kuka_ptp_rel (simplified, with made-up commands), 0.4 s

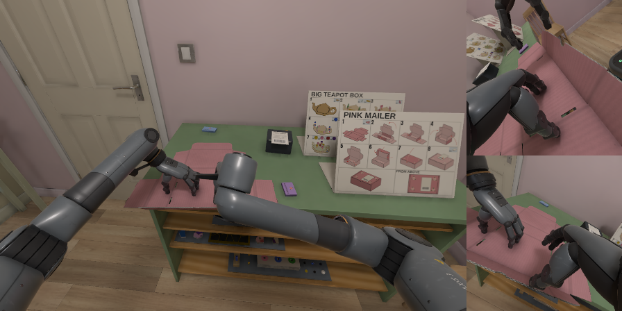R joints 51 34 -56 115 22 -86 85, 571 31 898, 13 23 -97, 99 -8 11, 73, tips 18 5 124, 28 95 125, 6 95 124, -17 96 121. L joints 53 39 -32 69 91 -85 -65, 647 173 818, 1 -1 -100, 2 100 -1, 81, tips 17 3 123, 28 -94 125, 6 -94 124, -17 -95 121. Torso joints 548. Base. Camera 135 -2 1321, 82 -2 -57, -3 -100 0

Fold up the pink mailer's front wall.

R: PTP_REL {A1 -10.24, A2 12.61, A3 13.11, A4 3.99, A5 12.73, A6 13.42, A7 -6.55}
R: GRIP(79.2)
R: SET_thumb({thumb_x -1.7, thumb_y -5.5, thumb_z -1.1})
L: PTP_REL {A1 -3.51, A2 3.69, A3 0.52, A4 11.97, A5 -3.91, A6 4.32, A7 15.34}
L: GRIP(79.8)
L: SET_thumb({thumb_x -0.1, thumb_y 2.1, thumb_z -0.2})
